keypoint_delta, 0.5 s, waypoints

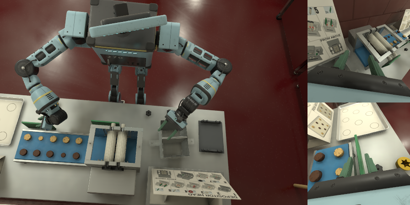R -600 1380 454, -76 65 4, 6 0 100, 36. L 145 1177 342, -57 57 -58, -71 0 70, 58. Base. Camera 1506, 7 91 40, 100 -7 0

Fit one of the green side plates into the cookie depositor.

R473522501501500500500500500 L500500500500500500500500500 B500500500
